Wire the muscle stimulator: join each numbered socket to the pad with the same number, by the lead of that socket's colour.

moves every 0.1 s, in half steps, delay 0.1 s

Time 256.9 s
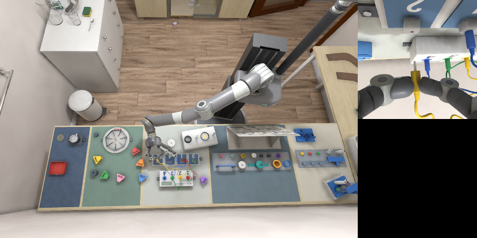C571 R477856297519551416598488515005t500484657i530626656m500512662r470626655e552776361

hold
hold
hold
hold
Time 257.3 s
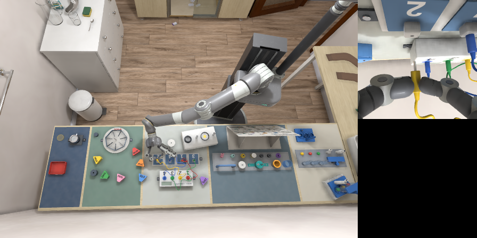C571 R477856297519551416598488515005t500484657i530626656m500512662r470626655e552776361

hold
Re495492504
hold
R500502500e490490510
R500522503e487510525
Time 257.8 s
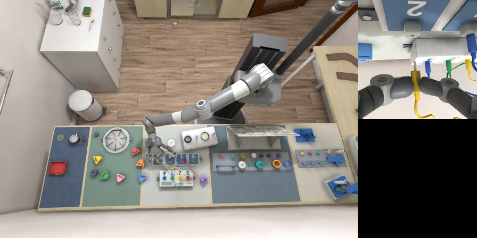C571 R477856297519551416598488515005t500484657i530626656m500512662r470626655e551774362

R499536502500498500500
R498540503
R499532502499500502500
R502524501
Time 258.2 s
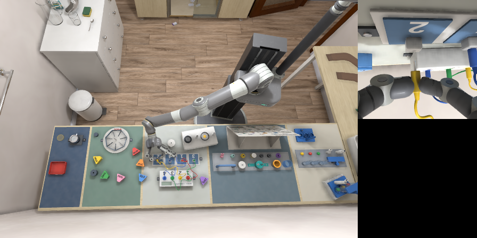C571 R477863297520551416598488516005t500484657i530626656m500512662r470626655e550783370

R500518500
R500510500
hold
hold
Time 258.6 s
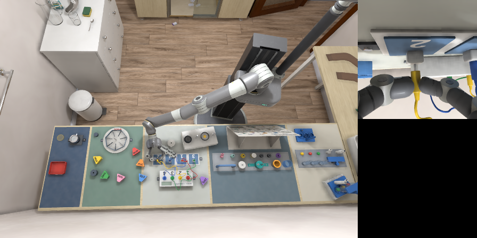C571 R477866297519550416598489516005t500484657i530626656m500512662r470626655e550786373

hold
hold
hold
hold
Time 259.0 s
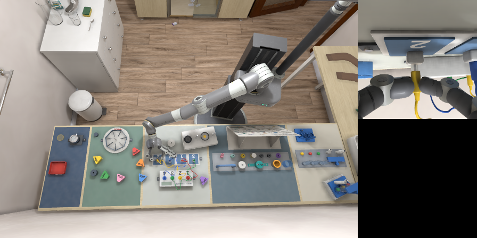C571 R477866297519551416598489515005t500484657i530626656m500512662r470626655e550786373

hold
hold
Re494500513
hold
